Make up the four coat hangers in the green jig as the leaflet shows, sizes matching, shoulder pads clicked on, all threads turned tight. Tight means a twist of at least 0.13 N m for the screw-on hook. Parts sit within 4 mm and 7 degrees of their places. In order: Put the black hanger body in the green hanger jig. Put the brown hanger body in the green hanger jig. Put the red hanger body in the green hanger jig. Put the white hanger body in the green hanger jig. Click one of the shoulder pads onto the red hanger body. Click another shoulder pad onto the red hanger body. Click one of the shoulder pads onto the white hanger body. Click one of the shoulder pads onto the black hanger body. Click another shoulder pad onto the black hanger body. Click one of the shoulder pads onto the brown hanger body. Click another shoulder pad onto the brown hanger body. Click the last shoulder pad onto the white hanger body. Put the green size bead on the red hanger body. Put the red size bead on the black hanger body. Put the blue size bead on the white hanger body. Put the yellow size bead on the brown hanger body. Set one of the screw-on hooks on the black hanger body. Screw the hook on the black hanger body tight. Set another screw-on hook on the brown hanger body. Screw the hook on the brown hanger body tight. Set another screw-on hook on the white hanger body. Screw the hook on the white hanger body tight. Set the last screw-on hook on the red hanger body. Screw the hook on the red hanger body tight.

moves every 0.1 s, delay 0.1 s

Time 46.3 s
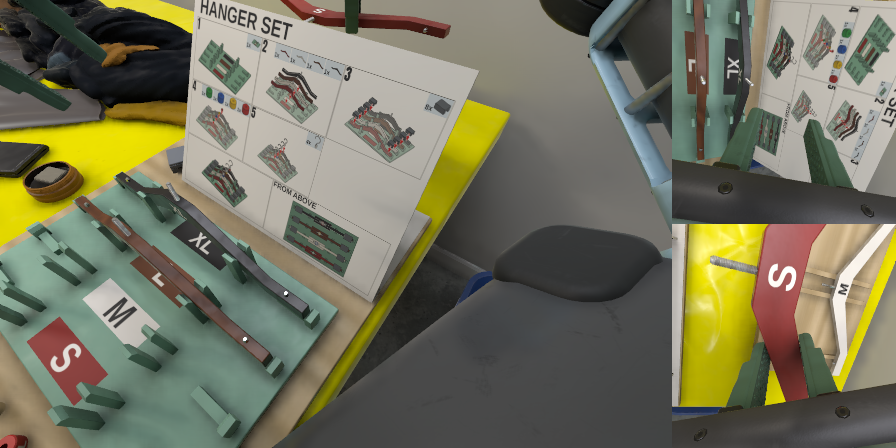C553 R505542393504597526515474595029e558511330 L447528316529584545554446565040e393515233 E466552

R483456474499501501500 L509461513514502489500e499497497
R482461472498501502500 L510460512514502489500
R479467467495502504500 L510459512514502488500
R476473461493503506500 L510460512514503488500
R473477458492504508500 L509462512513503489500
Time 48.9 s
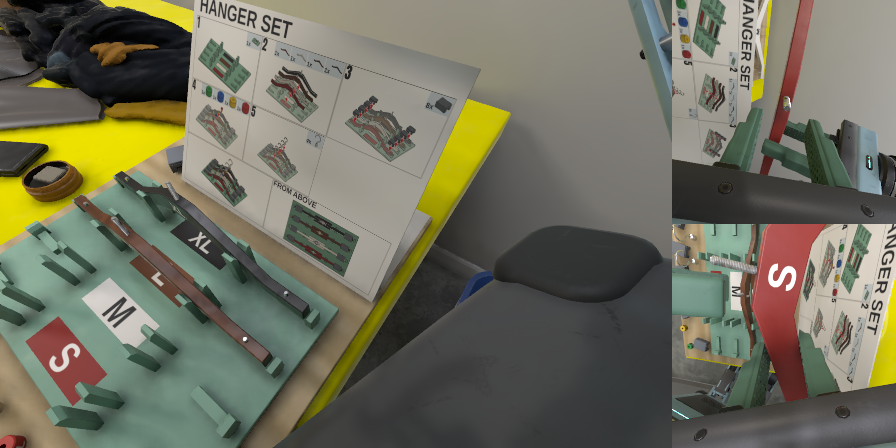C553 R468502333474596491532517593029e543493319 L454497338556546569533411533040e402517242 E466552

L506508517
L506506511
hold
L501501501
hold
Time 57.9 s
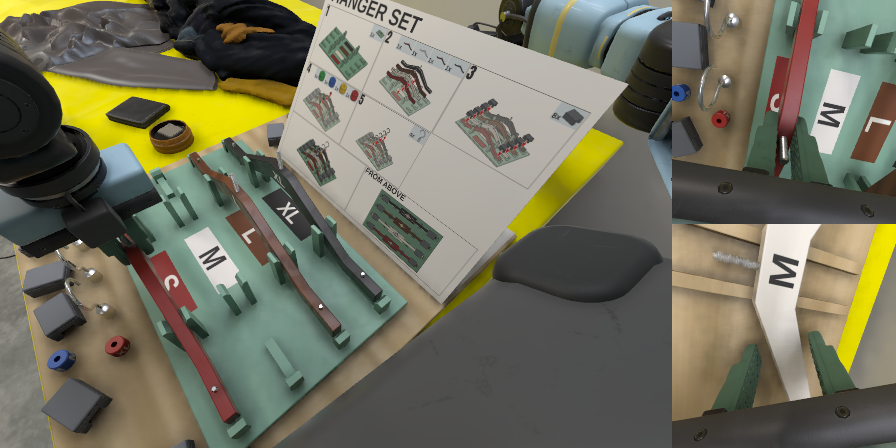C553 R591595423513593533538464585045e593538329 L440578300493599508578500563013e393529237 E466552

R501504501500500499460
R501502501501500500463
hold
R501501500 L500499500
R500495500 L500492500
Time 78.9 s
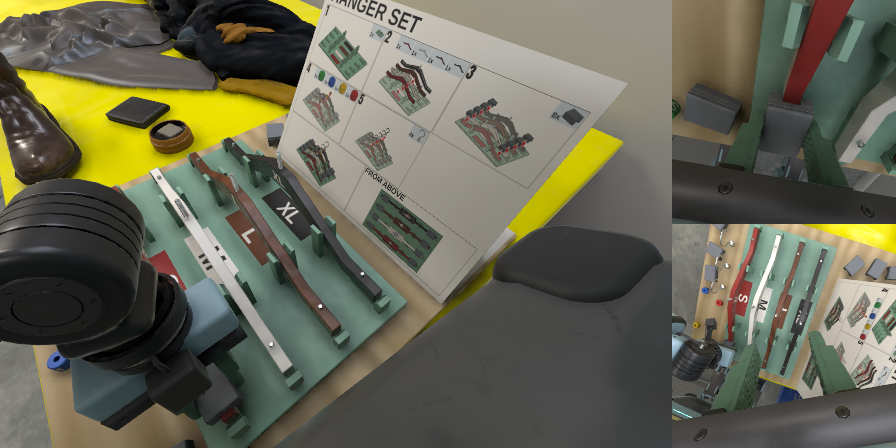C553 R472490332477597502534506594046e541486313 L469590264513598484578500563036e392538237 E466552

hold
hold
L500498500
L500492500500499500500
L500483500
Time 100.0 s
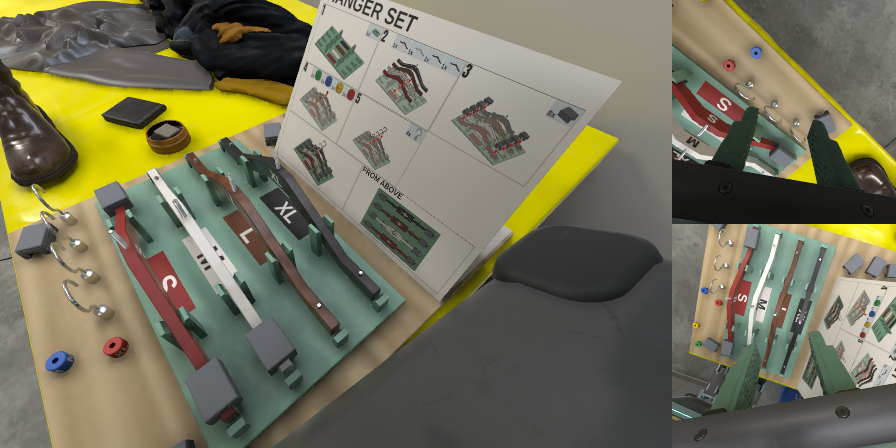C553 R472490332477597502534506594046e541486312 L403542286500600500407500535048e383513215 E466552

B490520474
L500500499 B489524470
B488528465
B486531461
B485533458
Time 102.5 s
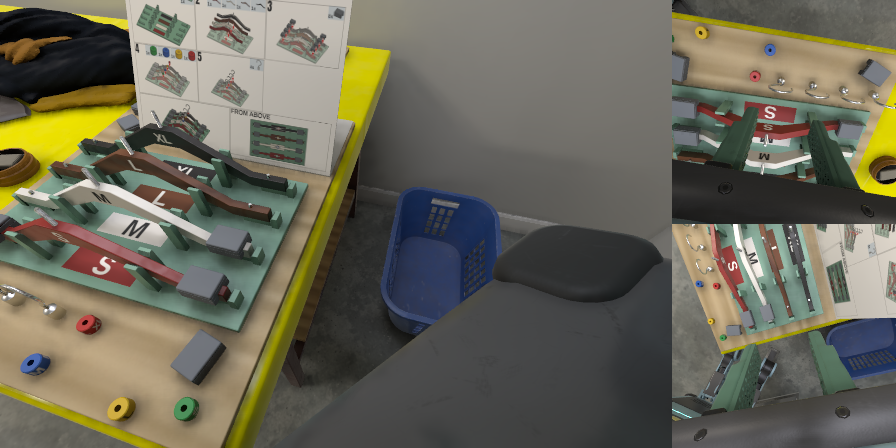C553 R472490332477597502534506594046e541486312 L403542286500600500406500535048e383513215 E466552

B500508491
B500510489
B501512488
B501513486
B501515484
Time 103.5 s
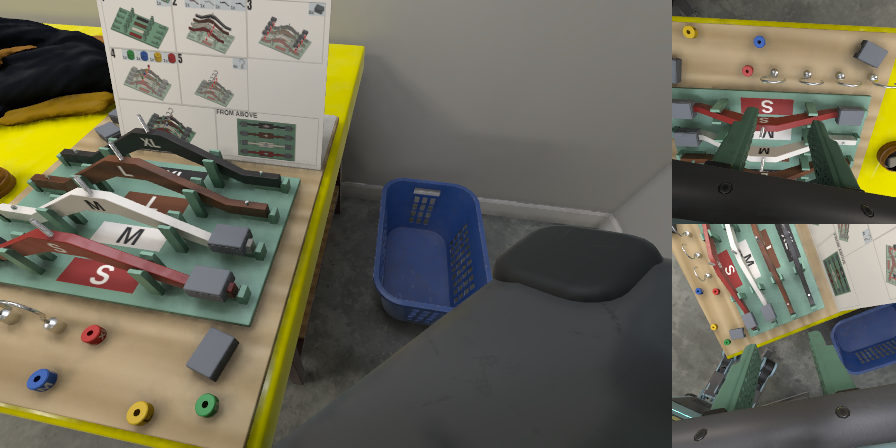C553 R472490332477597502534506594046e541486312 L403542286500600500406500535048e383513215 E466552

B502525473
B502527471
B502529469
B502530468
B503531467
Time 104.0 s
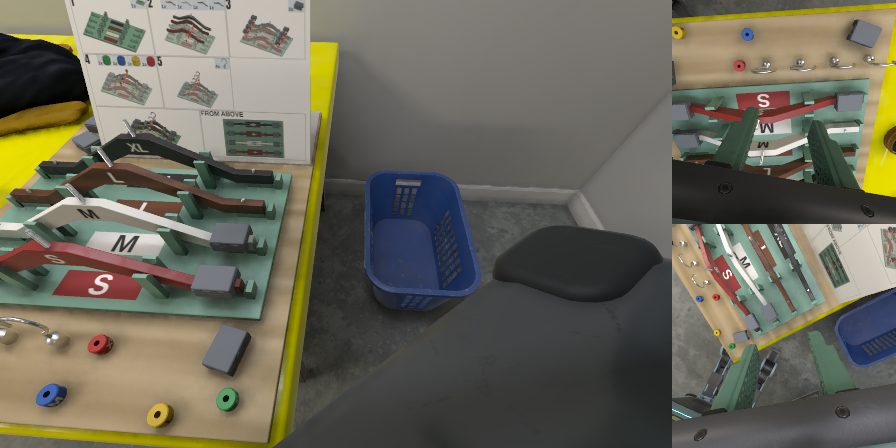C553 R472490332477597502534506594046e541486314 L403543286500600500407500535048e385513215 E466552

B503533466
B503534464
B503535463
B503536462
B503537461
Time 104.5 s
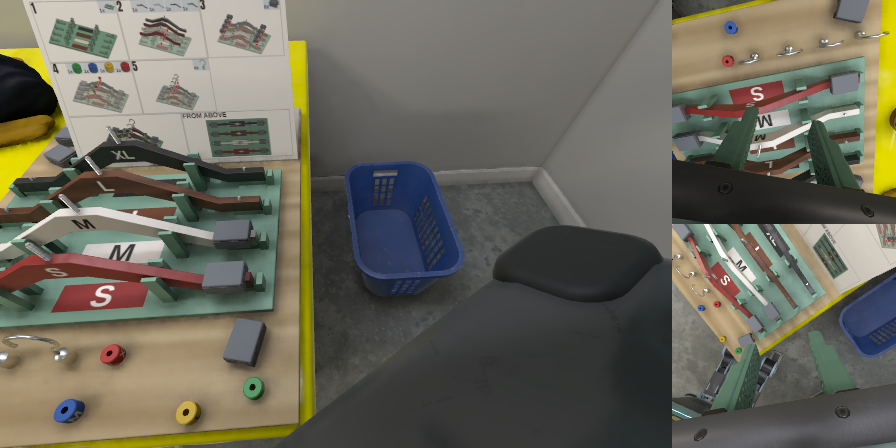C553 R472490332477597502534506594046e541486314 L403542286500600500406500535048e385513214 E466552

B503538460
B504538459
B504539458
B504540458
B504540457
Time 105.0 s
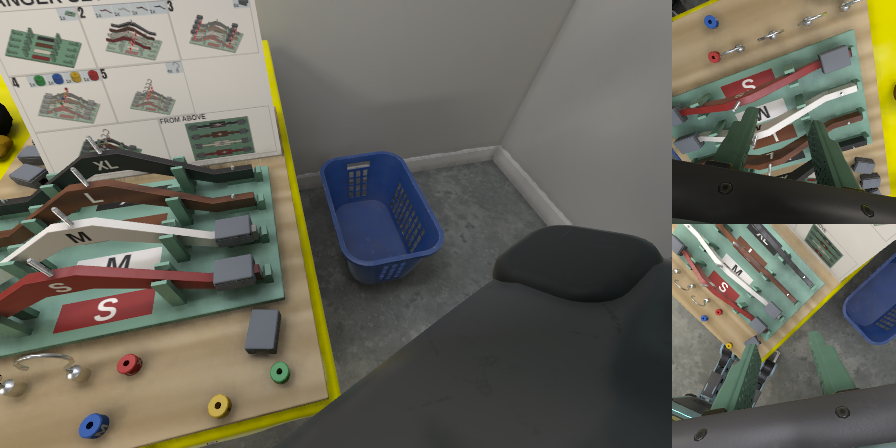C553 R472490332477597502534506594046e541486312 L403543286500600500407500535048e383513215 E466552

B504540457
B503541457
B503541457
B504541456
B504541456
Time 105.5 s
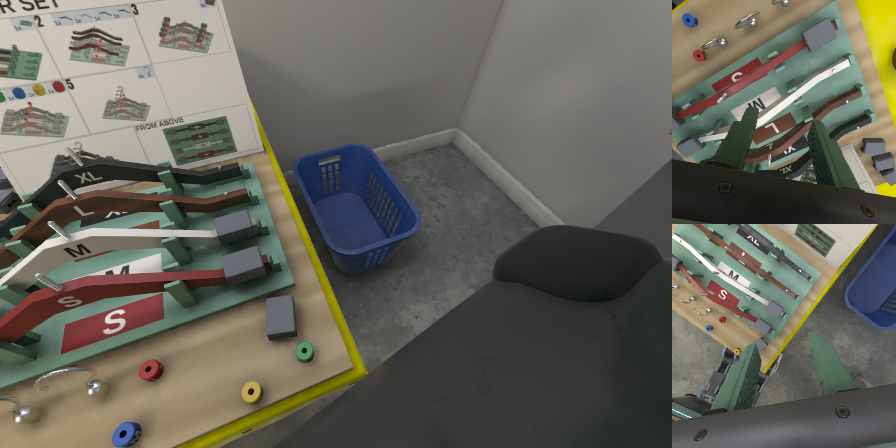C553 R472490332477597502534506594046e541486314 L403542286500600500407500535048e385513214 E466552

B504541457
B504540457
B504540457
B504540457
B503540458
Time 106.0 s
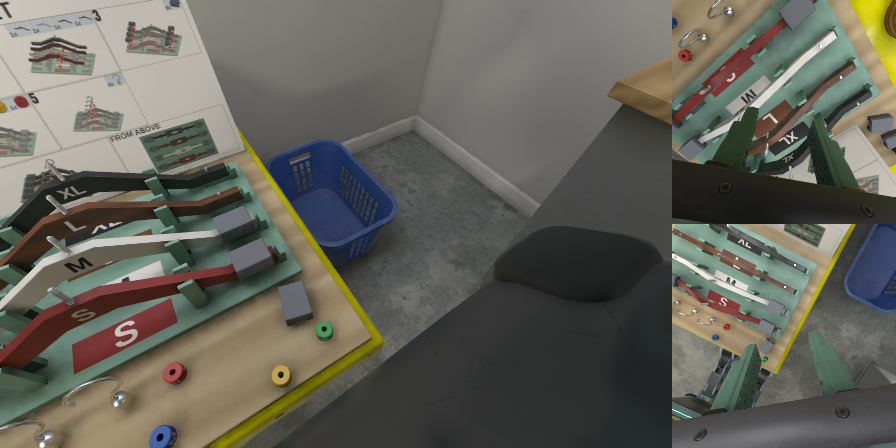C553 R472490332477597502534506594046e541486314 L403542286500600500407500535048e385513214 E466552

B503539459
B503538460
B504537461
B504536461
B503535462
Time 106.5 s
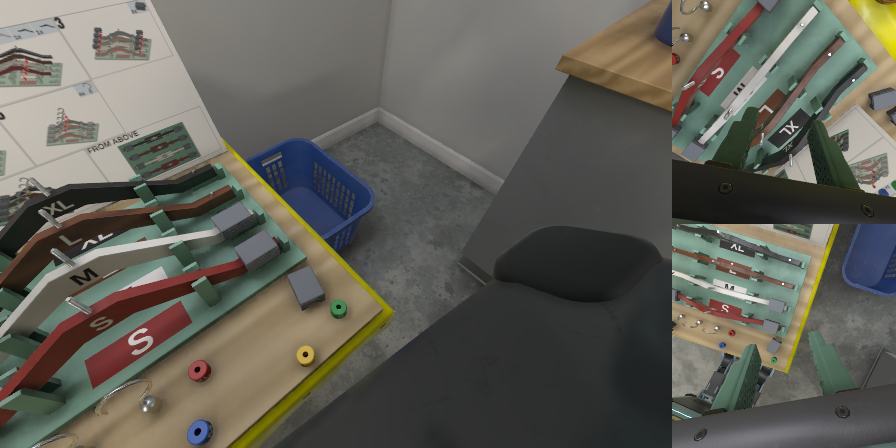C553 R472490332477597502534506594046e541486313 L403543286500600500407500535048e383513215 E466552

B503535463
B503534465
B502532466
B502530467
B503529468
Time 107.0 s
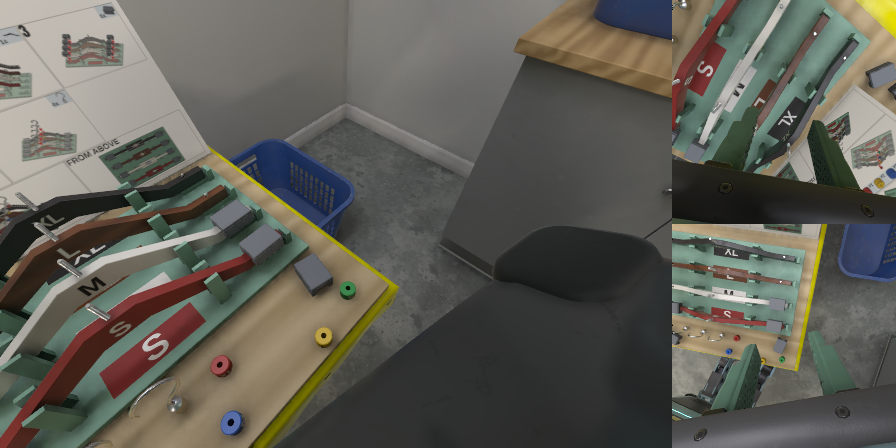C553 R472490332477597502534506594046e541486313 L403543286500600500407500535048e383513215 E466552

B503528470
B502527472
B501525474
B501524475
B502522477
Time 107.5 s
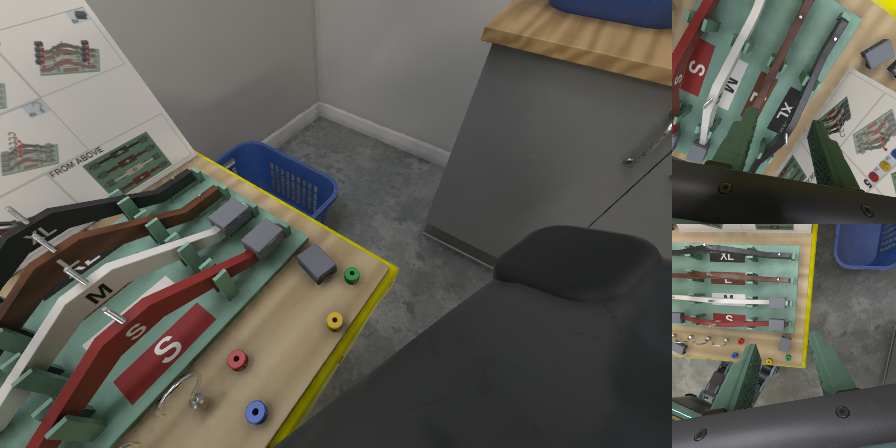C553 R472490332477597502534506594046e541486313 L403543286500600500407500535048e384513215 E466552

B502520479
B502518481
B501516482
B501515484
B500513486
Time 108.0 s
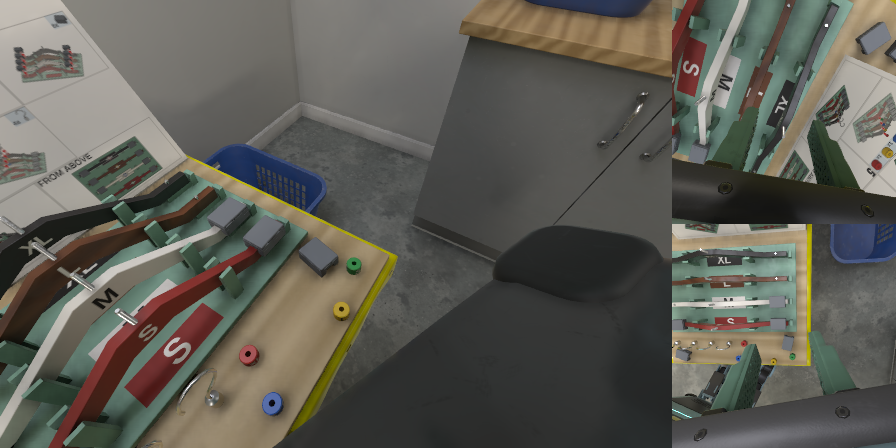C553 R472490332477597502534506594046e541486313 L403543286500600500407500535048e384513215 E466552

B500511489
B501509491
B501507493
B500504495
B500502497
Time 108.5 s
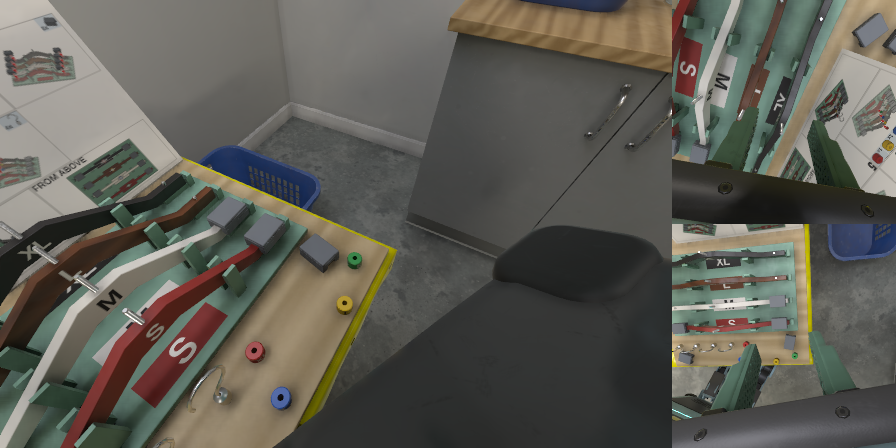C553 R472490332477597502534506594046e541486313 L403543286500600500407500535048e384513215 E466552

hold
hold
hold
hold
hold
E510500
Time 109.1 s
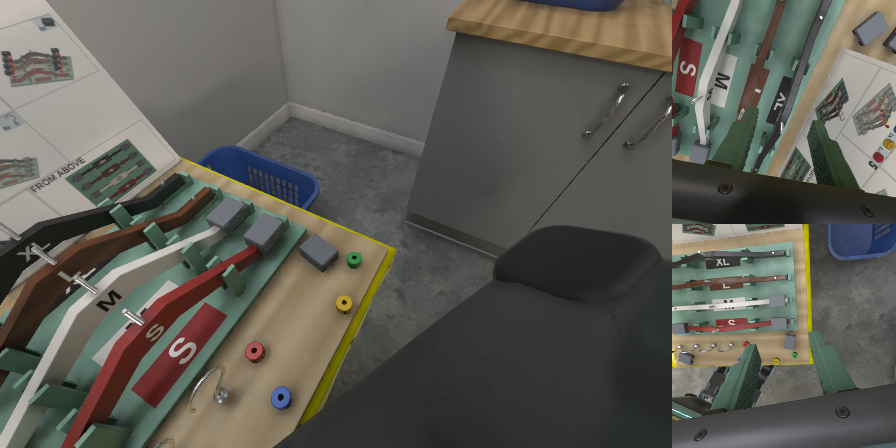C553 R472490332477597502534506594046e541486312 L403543286500600500407500535048e383513215 E466552

E534500
E567500
E600500
E626500
E640500
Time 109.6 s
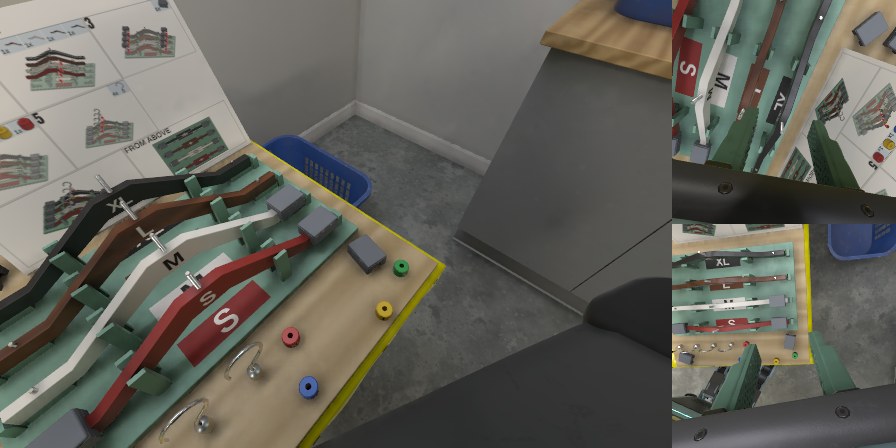C553 R502490336479597508560506580046e563486297 L423543311500600500421500561048e384513249 E483552

E640500
E627500
E601500
E566500
hold
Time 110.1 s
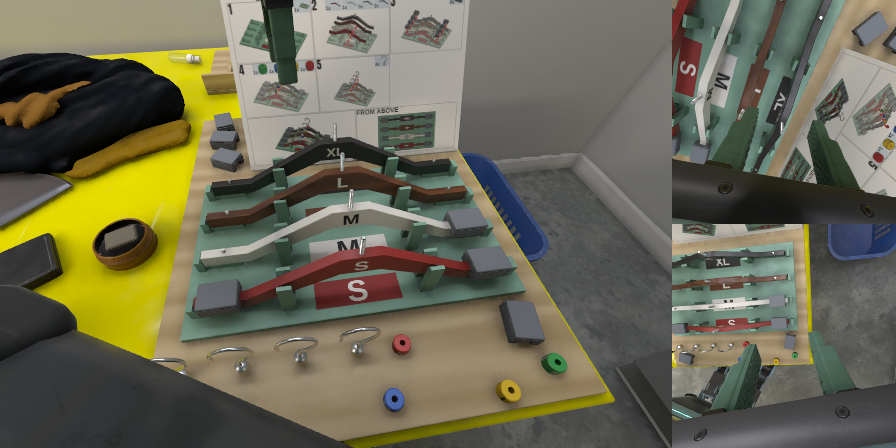C553 R569490308489597520597506522046e590486240 L493543341500600500479500598048e423513319 E523552

hold
hold
hold
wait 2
L497502502499495500503e496496498
L494505504497488500500e494493497
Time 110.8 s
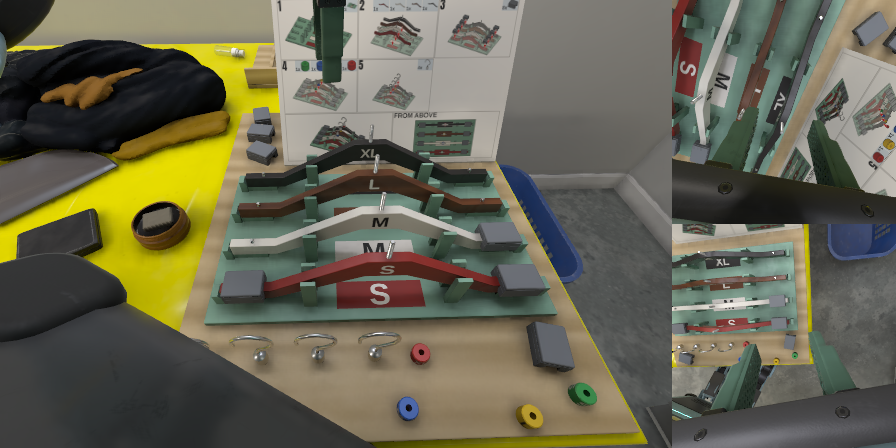C553 R573490305490597521598506517046e590486235 L498543341500600500484500599048e427513323 E526552

L488509509495477501500e491498498
L483513513493468501500e488505500
L481516515492462501500e487508501
L480517516491460501500
L480516516491459502500
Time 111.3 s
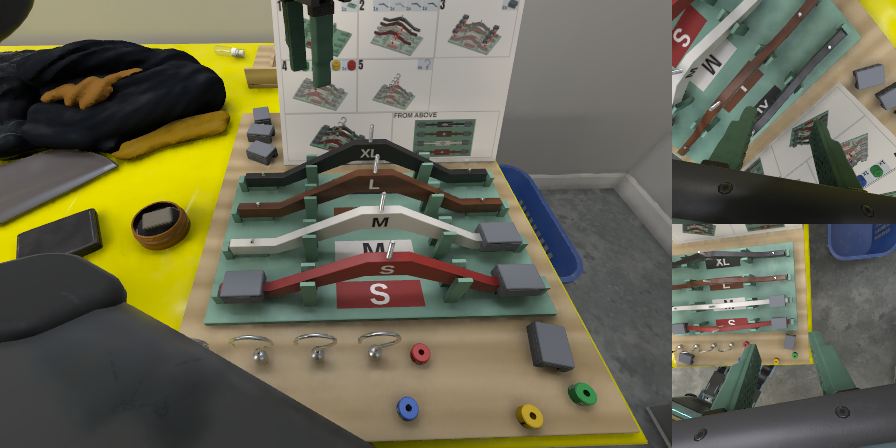C553 R573490305490597521598506517046e590486235 L491548346501599490441509580051e422514322 E526552

L479517516491458502500
L480517517491458501500
L481516517491459501500e484507498
L481516517491459502500
L481516517491458502500
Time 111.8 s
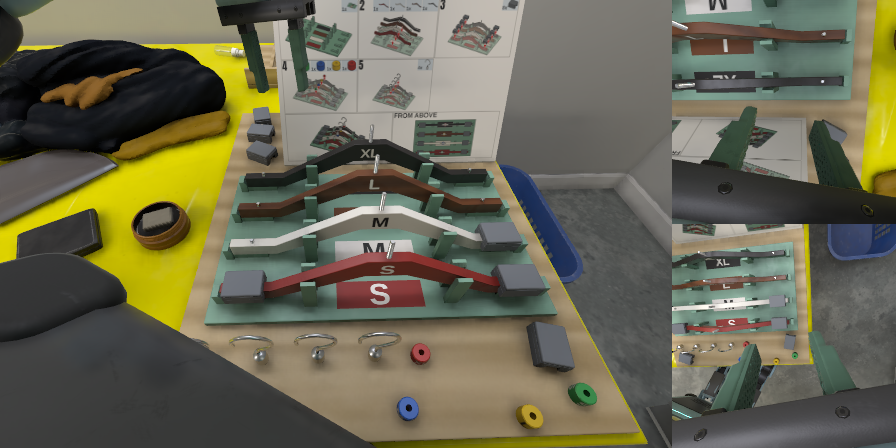C553 R573490305490597521598506517046e590486235 L481557355512596476402515514051e414520322 E526552

L480517518491458502500
L481516519491459501500
L481516519492459501500e483506495
L482518518492460502500e483510495
L484522516493466502500e486512496
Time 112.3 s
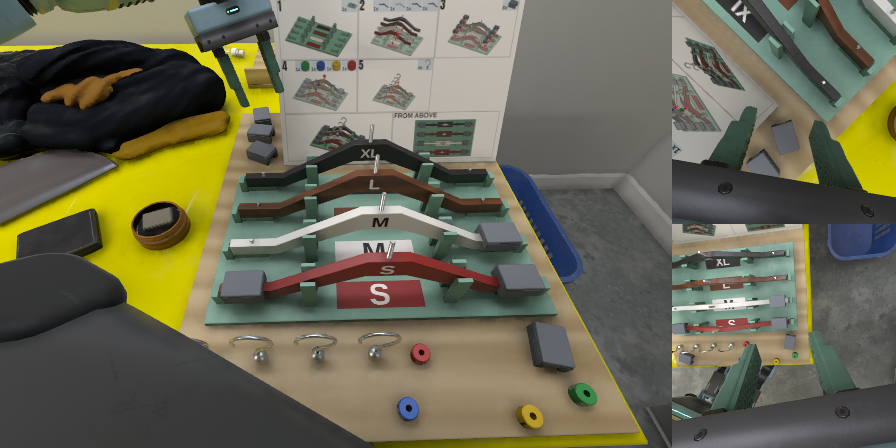C553 R573490305490597520598506517046e590485235 L469566366530593477426507433051e403525320 E526552

L488528513494473501500
L493535507497484500500
L497540503499494500500
L499533501
L500522500500500500500
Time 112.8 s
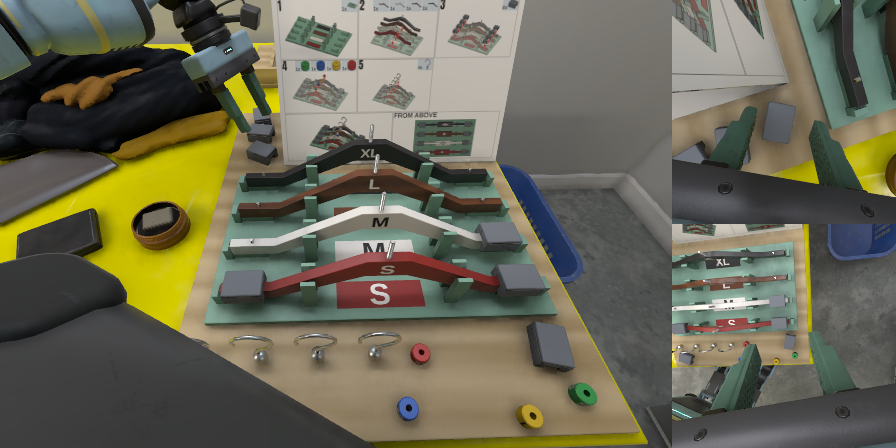C553 R573490305490597521598506517046e590486235 L465584371536591480452500412051e399533319 E526552

L500510500
hold
L500500500
hold
L500501500
L499507500
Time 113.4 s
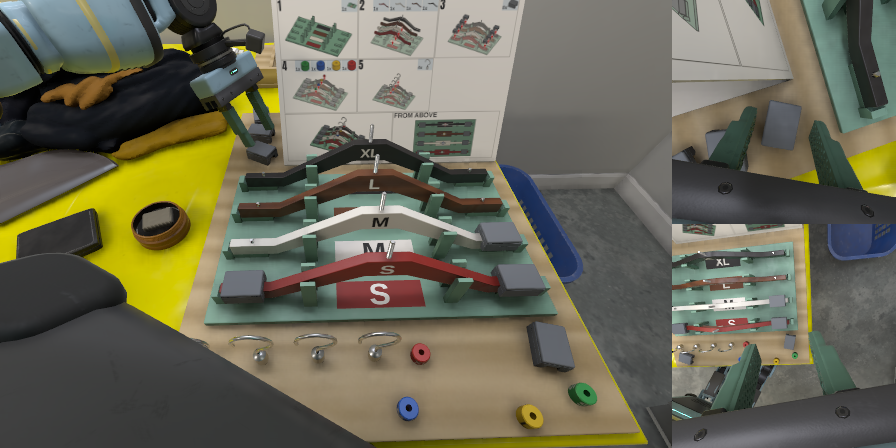C553 R573490305490597521598506517046e590486235 L465588371536591481452500412051e399535319 E526552

L497513501500499500500
L497517501
L498517500
L499515500e501502501
L500511500
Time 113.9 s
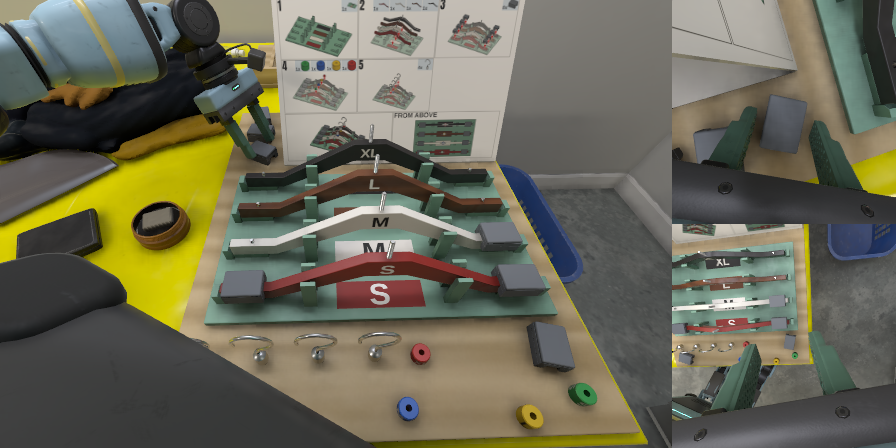C553 R573490305490597521598506517046e590486235 L464596371536591481453500412051e399537319 E526552

L501505500
L500502500
hold
L500500500500500500460
L500500500500500500460
L500500500500500500460
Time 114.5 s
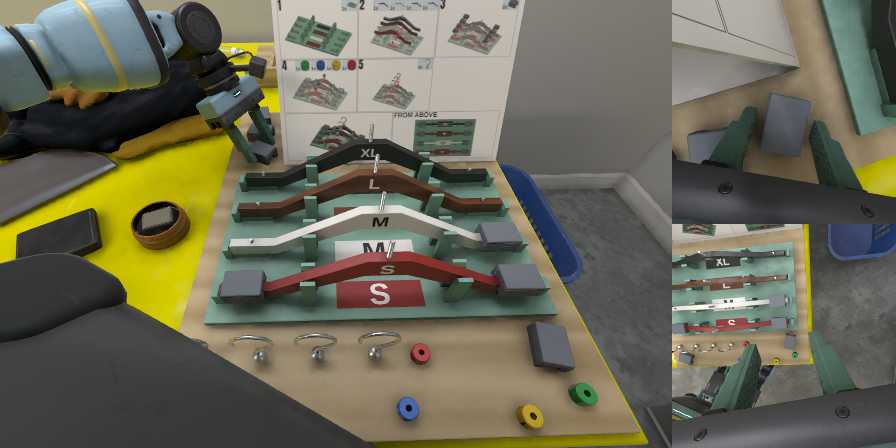C553 R573490305490597521598506517046e590485235 L464598371536591481453500412041e399537319 E526552

L500500500500500500464
hold
hold
L500491500
L500481500
L500467500
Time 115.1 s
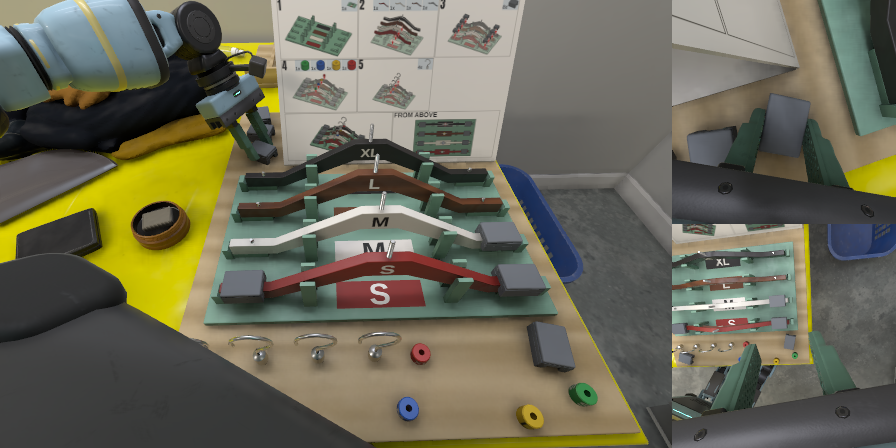C553 R573490305490597521598506517046e590485235 L464595371536591481453500412036e399536319 E526552

L500456499
L501449499
L504449499500499501500e506479500
L516458496500497501500e509479501
L529470493500495500500
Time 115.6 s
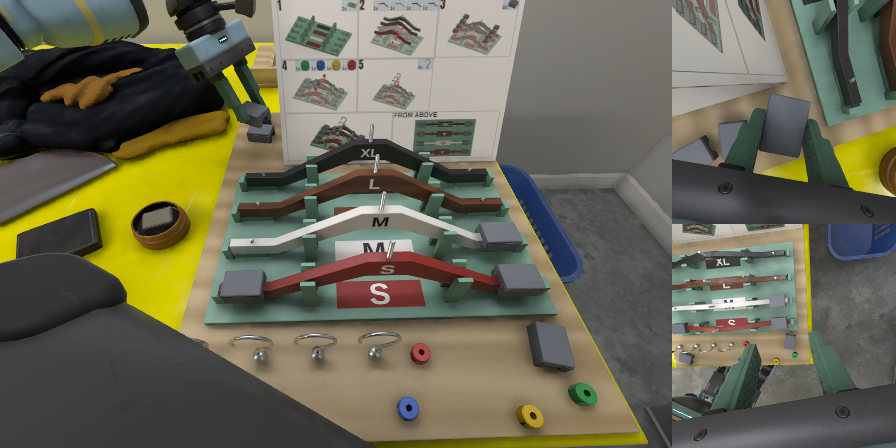C553 R573490305490597521598506517046e590486235 L464574371536591481454500411036e399529319 E526552

L541483489500494500500
L549489487500492500500
L553492486500491500500
L554492486500491499500e526490507
L554492486500491499500e528489506
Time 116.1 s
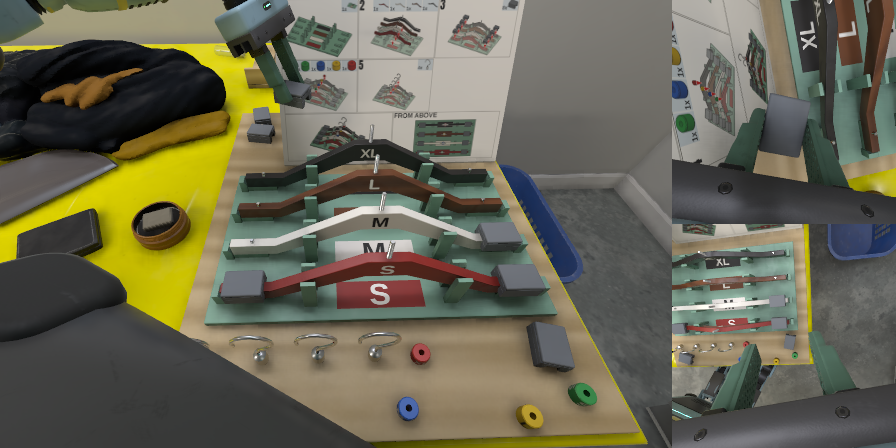C553 R573490305490597521598506517046e590486235 L486563365537592486465500406036e408524322 E526552

L553492487500491500500e531489505
L553493487501491500500e533489504
L554493486501491500500e536490503
L554492486500491500500e539490501
L553492486500491499500e540489499
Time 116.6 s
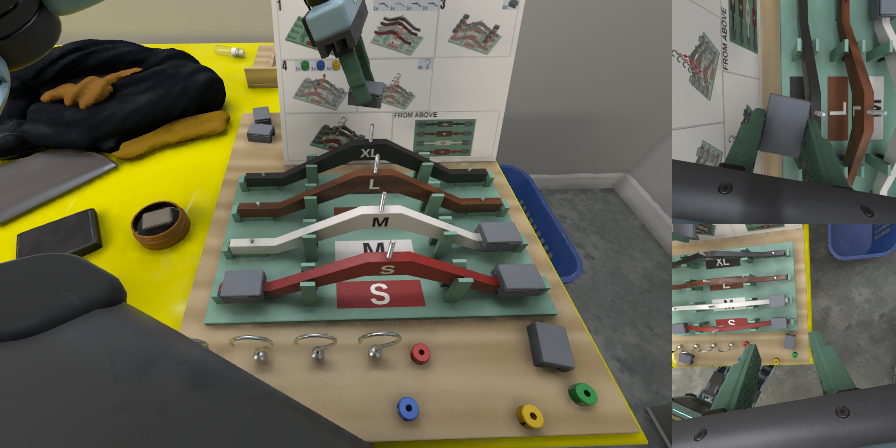C553 R573490305490597520598506517046e590486235 L515559357539592493481500402036e426517324 E526552

L553493486500491499500e542490497
L552493487501491500500e543491494
L547498488501492500500e541494493
L540507490500493500500
L526522494500496499500
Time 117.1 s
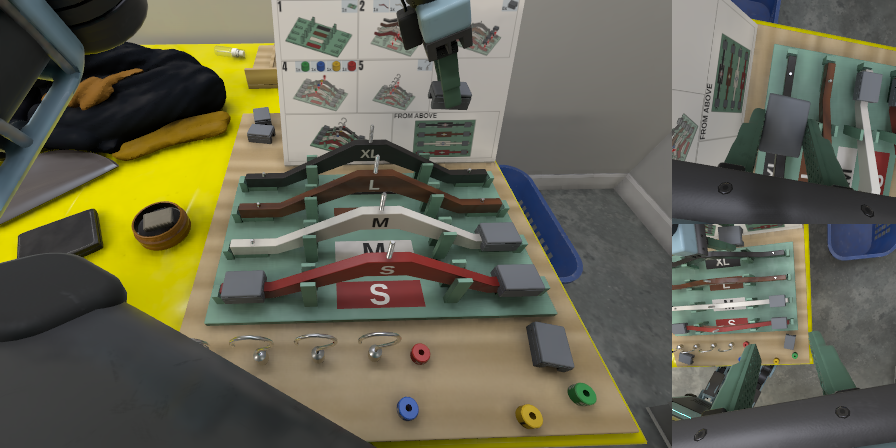C553 R573490305490597521598506517046e590486235 L543556349540592499497500400036e449513322 E526552

L512536497
L503543500500499500500
L500543500e499518505
L500534500e498513503
L500522500e499509502
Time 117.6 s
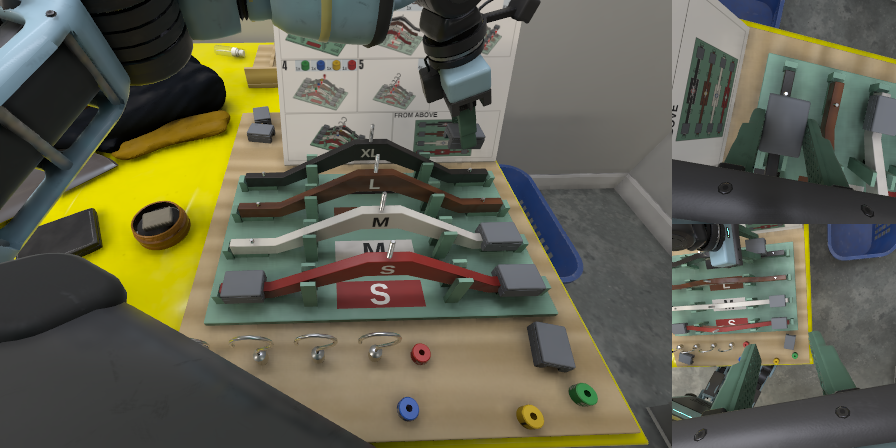C553 R573490305490597521598506517046e590486235 L550576347540592500502500400036e455522323 E526552

L499510500e500504501
L499503500
hold
hold
hold
L507504500
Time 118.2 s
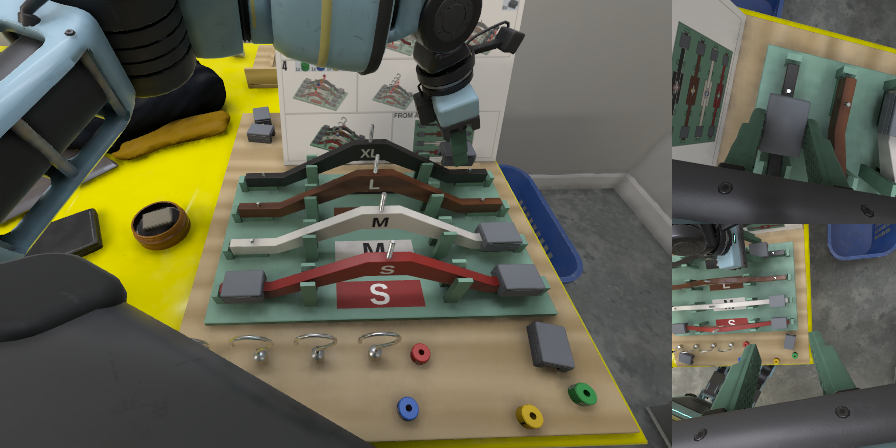C553 R573490305490597521598506517046e590486235 L550580347540592501502500400036e455523323 E526552

L515509500
L520513500
L520514500
L513514500
L505514500
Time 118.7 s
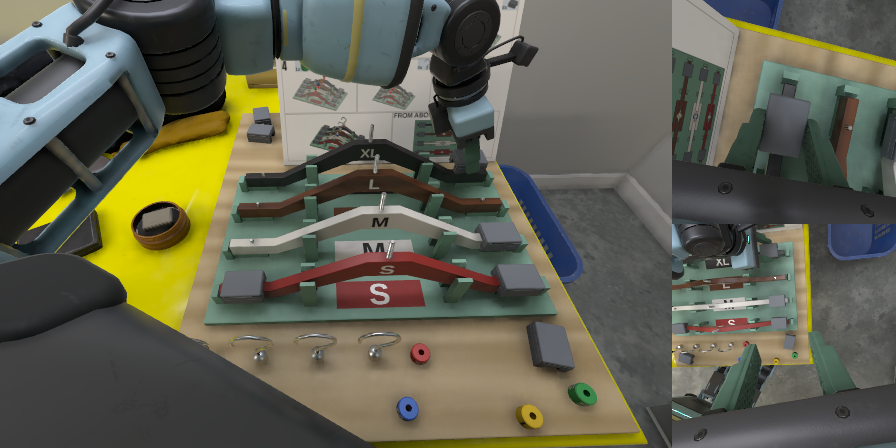C553 R573490305490597521598506517046e590486235 L558585347540592500502500400036e463527322 E526552

L501513500
L500512500
L500514500500501500500
L501512500
L500512500
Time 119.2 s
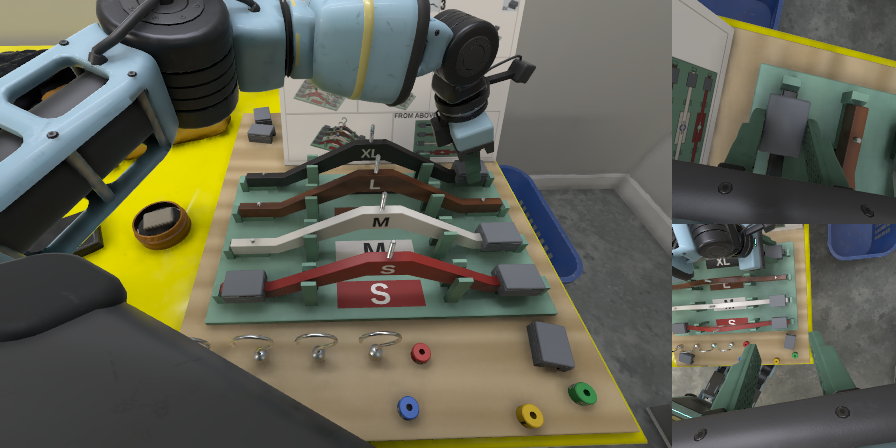C553 R573490305490597521598506517046e590486236 L559590348541591501502500400036e464530322 E526552

hold
hold
L500507500
L500502500500500501512
L500501500
hold
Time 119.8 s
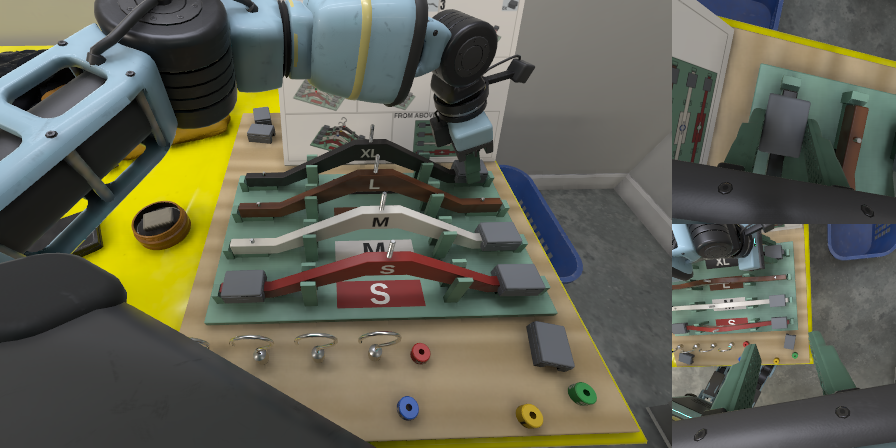C553 R573490305490597521598506517046e590486235 L559590347541591501502500400048e464530322 E526552

hold
L500498500
L500492500500501500500e500493499
L498484500501502500496e497487499
L491474497503508501500
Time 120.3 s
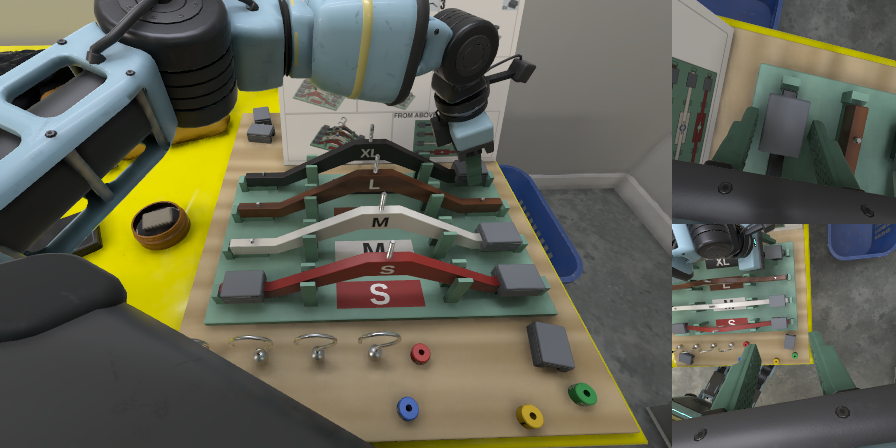C553 R573490305490597521598506517046e590485235 L559589347541591500501500400048e464529322 E526552

L482466494506515501500
L471464492509525502500
L462466489512532502500
L458467487513536502500e458480503
L457466487514538503500
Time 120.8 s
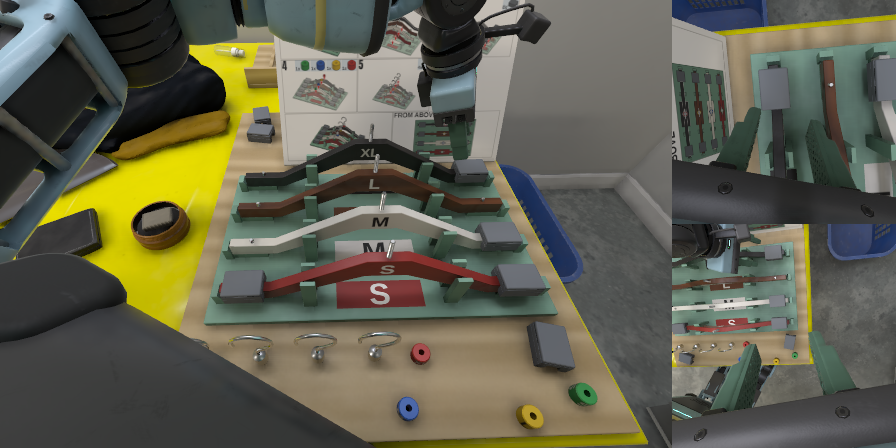C553 R573490305490597521598506517046e590485235 L547572344539592500467513407044e451520324 E526552

L458467487514538503500
L458469488513537503500
L456474492513537503500
L455481497513537503500e463497496
L454494506512538503500e464505497
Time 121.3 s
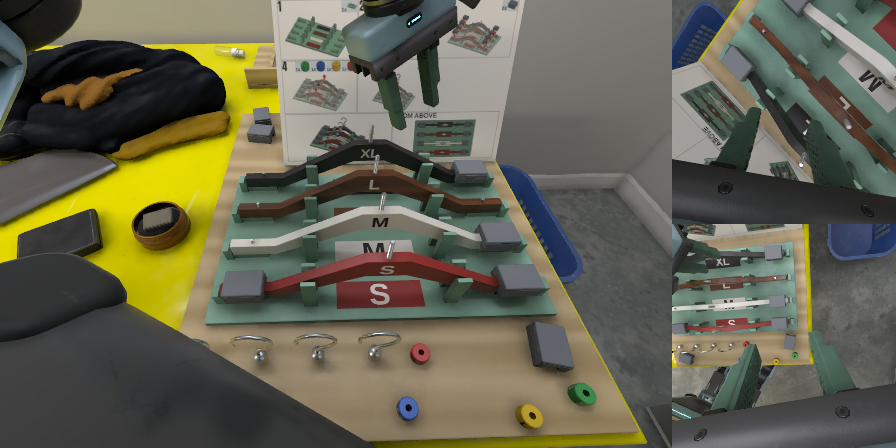C553 R573490305490597521598506517046e590486235 L524555338535594499416531455044e430513323 E526552

L453505513511538503500e465511497
L452512518511537503500e464515496
L452513519511537503500e466516495
L452513520510537502500e468516494
L453513521510537502500e472513493
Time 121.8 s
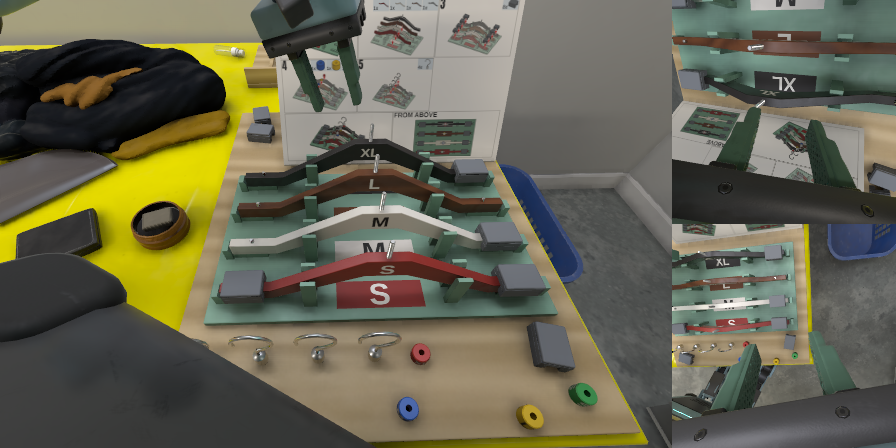C553 R573490305490597521598506517046e590485235 L499556345530595499408529526044e410519321 E526552

L457510527510538502500
L462507533510538502500
L468504540509538502500
L472501544509538502500
L475499545508538502500
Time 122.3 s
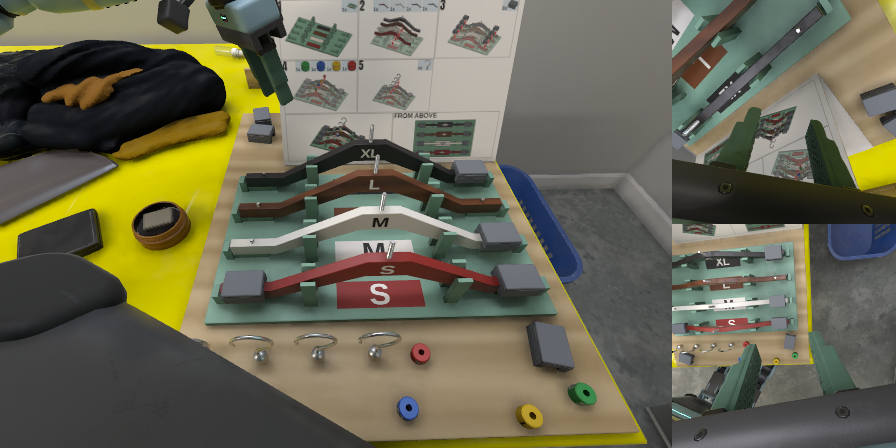C553 R573490305490597521598506517046e590486235 L476561364525597497453515587044e403526320 E526552

L476499544508537502500e520498507
L479505541508533501500e520499507
L482512536508528501500e518501506
L488525524505520501500
L494537513503510501500
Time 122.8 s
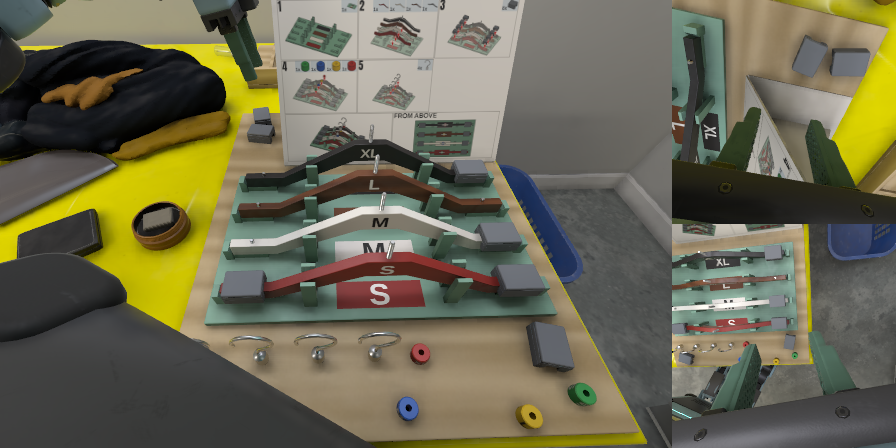C553 R573490305490597521598506517046e590486235 L465564384521598496506503600044e411526323 E526552

L499544505502504500500
L500545501501501500500
L500537500
L500526501
L501513500
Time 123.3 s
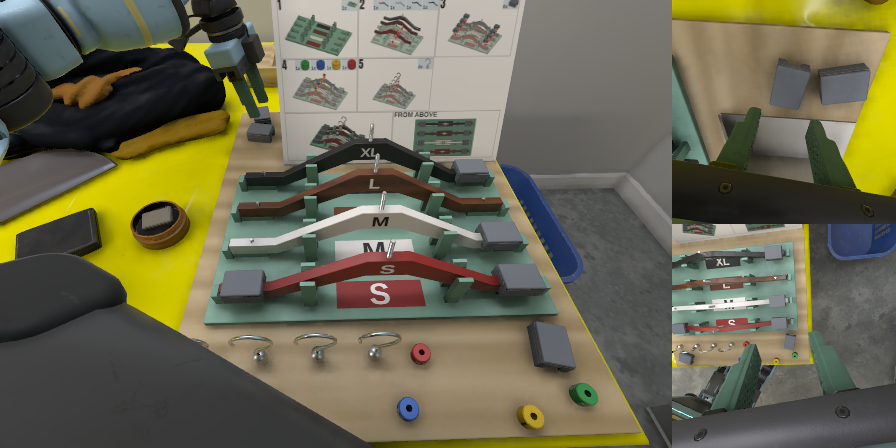C553 R573489305490597521598506517046e590485235 L463586387520598497516500599044e410536324 E526552

hold
hold
L500500500
L500501500
L500506501
L501513501e502502501
